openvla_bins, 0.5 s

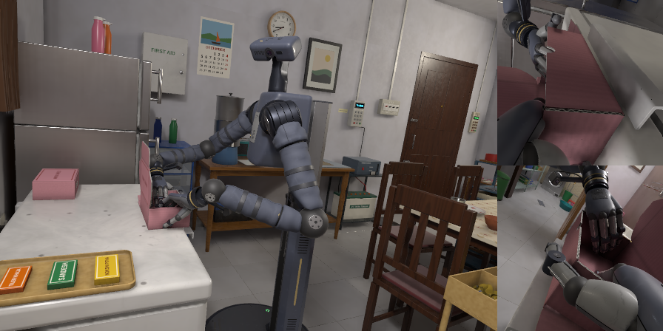R -334 167 1252, 11 99 -7, 33 -10 -94, 20, tips 89 73 73, 21 106 124, 2 110 125, -12 107 122, -31 103 102. L -272 192 1049, -68 73 -4, 42 34 -84, 5, tips 12 -38 124, 21 -58 123, 4 -58 125, -12 -61 121, -28 -62 109. Base. Camera 1281, 10 -98 -19

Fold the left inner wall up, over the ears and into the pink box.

130 120 126 139 128 139 42 128 129 127 128 128 128 129 129 127 128 128 128 128 128 128 130 118 126 128 128 128 0 128 129 128 128 127 129 128 128 128 128 128 128 128 127 129 128 128 128
